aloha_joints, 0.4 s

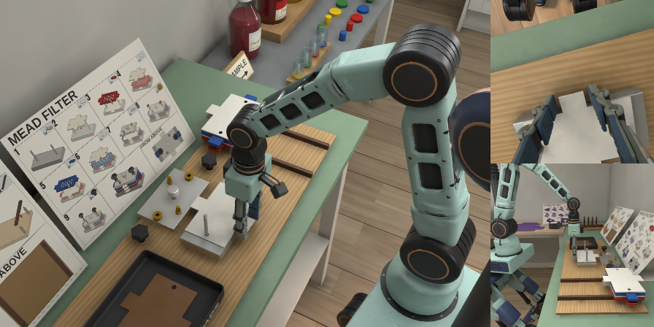R joints -6 13 5 124 -1 44 1, 402 68 849, 0 0 -100, -19 98 0, 49. Torso joints 239. Base. Camera -52 665 1824, 42 -54 -73, -79 -62 1
[-0.105, 0.222, 0.080, 2.158, -0.019, 0.764, 0.009, 0.36, 0.239, 0.000, 0.000, 0.000]

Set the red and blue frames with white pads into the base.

[-0.101, 0.171, 0.082, 2.128, -0.013, 0.845, 0.003, 0.36, 0.240, 0.000, 0.000, 0.000]
